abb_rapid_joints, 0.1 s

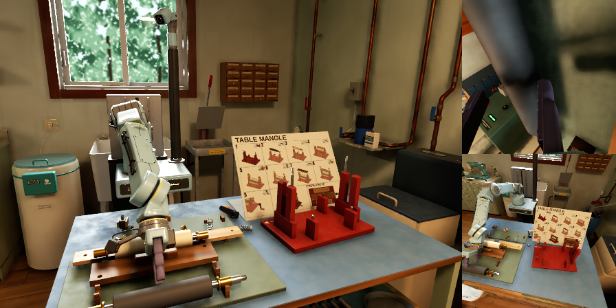R joints 7 68 16 56 -42 19 -69, 868 -12 52, 66 -1 -75, -75 0 -66, 53. Torso joints 574. Base. Camera 1430 -58 454, -91 33 -23, 34 94 1
MoveAbsJ [7.4,68.4,15.7,56.4,-42.5,19.4,-69.4], vmax, fine, tool0;
g_MoveTo 53.5;
Set_torso [574.2];
Set_base [0.0,0.0,0.0];

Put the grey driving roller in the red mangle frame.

MoveAbsJ [6.6,71.8,16.9,50.8,-42.8,22.1,-71.6], vmax, fine, tool0;
Set_base [0.0,0.1,0.0];
